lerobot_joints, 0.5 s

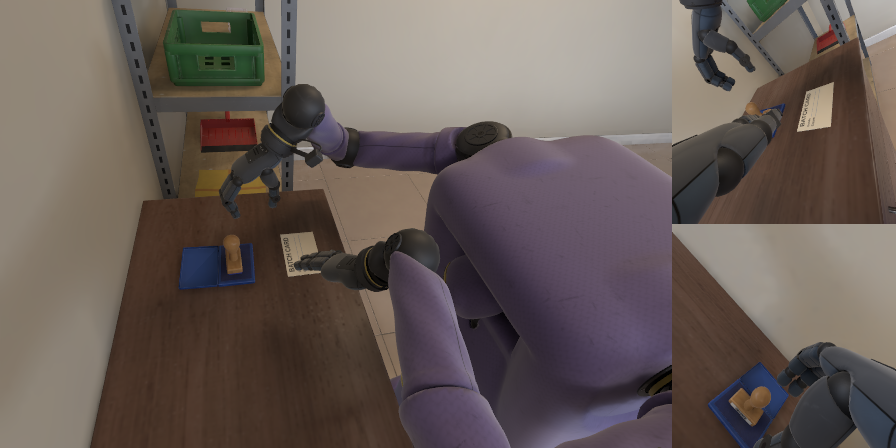R joints 71 43 -32 115 55 -104 36, 544 -256 156, -1 -1 -100, 99 15 -1, 55, tips 17 5 105, 26 75 106, 7 75 106. L joints 106 12 -91 116 -119 68 -116, 411 -84 86, 1 -1 -100, -67 74 -1, 26, tips 51 -88 63, 26 -130 85, 7 -130 85. Torso joints 254. Camera 563 302 607, -23 -71 -66, -97 23 9
{"right_j1.pos": 70.9, "right_j2.pos": 43.2, "right_j3.pos": -32.4, "right_j4.pos": 114.9, "right_j5.pos": 55.1, "right_j6.pos": -103.8, "right_j7.pos": 35.9, "right_grip.pos": 66, "right_thumb_x.pos": 16.6, "right_thumb_y.pos": 4.9, "right_thumb_z.pos": 105.2, "right_index_x.pos": 26.3, "right_index_y.pos": 75.1, "right_index_z.pos": 106.5, "right_middle_x.pos": 7.2, "right_middle_y.pos": 75.1, "right_middle_z.pos": 106.5, "left_j1.pos": 105.7, "left_j2.pos": 11.5, "left_j3.pos": -91.3, "left_j4.pos": 116.4, "left_j5.pos": -118.7, "left_j6.pos": 68.2, "left_j7.pos": -116.1, "left_grip.pos": 31, "left_thumb_x.pos": 50.8, "left_thumb_y.pos": -88.4, "left_thumb_z.pos": 63.1, "left_index_x.pos": 26.3, "left_index_y.pos": -129.6, "left_index_z.pos": 84.9, "left_middle_x.pos": 7.2, "left_middle_y.pos": -129.6, "left_middle_z.pos": 84.9, "t1.pos": 253.6}

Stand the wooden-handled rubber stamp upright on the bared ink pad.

{"done": true}
